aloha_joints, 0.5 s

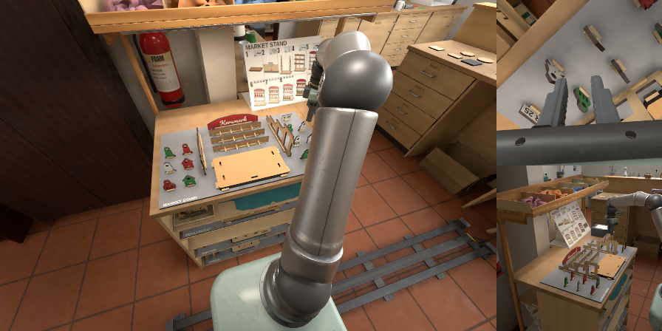R joints 28 28 -2 78 1 74 -84, 535 -277 121, -1 0 -100, -81 59 1, 24. Torso joints 393. Base. Camera 7 129 551, 62 -18 -76, -28 -96 0
[0.492, 0.491, -0.028, 1.370, 0.012, 1.287, -1.465, 0.22, 0.393, 0.000, 0.000, 0.000]

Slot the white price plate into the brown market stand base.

[0.465, 0.688, 0.054, 1.120, -0.037, 1.337, -1.704, 0.22, 0.393, 0.000, 0.000, 0.000]
